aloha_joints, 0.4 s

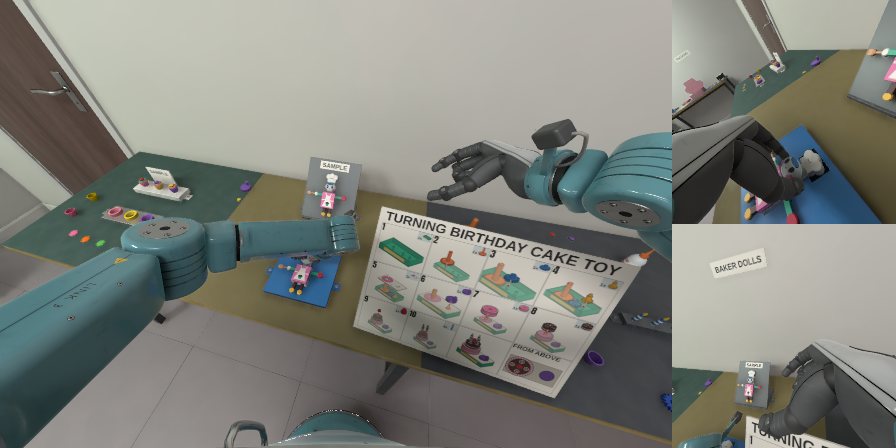R joints 47 62 -30 138 50 -66 101, 469 -172 349, 26 72 -64, 94 -34 0, 41, tips 15 8 124, 15 85 126, 6 43 74. L joints 72 4 -98 71 42 -101 152, 518 80 43, 18 -4 -98, -25 -97 0, 19, tips 16 -23 124, 15 -69 126, 7 -44 65. Torso joints 330. Base. Head 0 48. Camera 139 0 604, 67 0 -74, 0 -100 0
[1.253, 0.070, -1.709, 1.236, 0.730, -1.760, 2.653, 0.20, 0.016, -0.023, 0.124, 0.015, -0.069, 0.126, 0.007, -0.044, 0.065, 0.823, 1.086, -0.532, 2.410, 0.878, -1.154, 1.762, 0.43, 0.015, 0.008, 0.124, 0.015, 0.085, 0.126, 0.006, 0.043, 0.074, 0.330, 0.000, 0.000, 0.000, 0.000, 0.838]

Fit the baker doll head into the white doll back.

[1.255, 0.086, -1.717, 1.255, 0.727, -1.742, 2.621, 0.04, 0.015, -0.030, 0.123, 0.016, -0.063, 0.124, 0.007, -0.044, 0.065, 0.825, 1.084, -0.533, 2.410, 0.877, -1.156, 1.762, 0.43, 0.015, 0.008, 0.124, 0.015, 0.085, 0.126, 0.006, 0.043, 0.074, 0.330, 0.000, 0.000, 0.000, 0.001, 0.838]
